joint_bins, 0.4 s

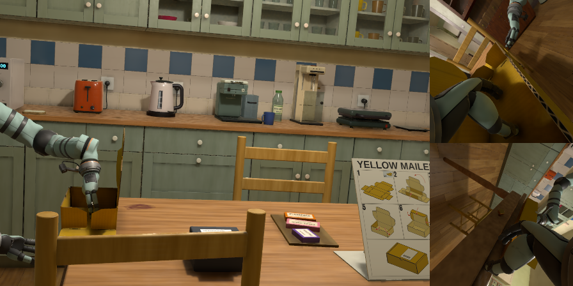R joints -3 13 14 113 91 -56 -125, 477 -281 -23, 94 -9 -32, 9 100 0, 48, tips 13 9 105, 18 70 106, 3 71 105. L joints 64 32 -49 89 82 -71 -1, 553 1 14, 14 2 -99, -25 97 -1, 64, tips 10 -1 104, 18 -79 105, 3 -77 105. Torso joints 157. Base. Camera 738 -1514 460, 11 98 -14, 99 -10 8

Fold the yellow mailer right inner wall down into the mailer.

147 136 124 115 121 134 136 158 128 128 128 128 128 128 128 128 128 128 128 128 129 128 128 128 195 128 128 128 128 128 128 128 128 128 128 128 128 128
